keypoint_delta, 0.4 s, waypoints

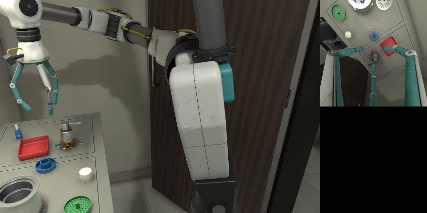R -356 346 710, 0 100 0, -69 0 73, 74, tips 0 -43 199, 38 22 200, -38 22 200. Base. Camera 548, 0 44 90, 100 0 0

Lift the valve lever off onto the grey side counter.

R524549595504500497498501504t500500500i500500500m500500500 B500500500
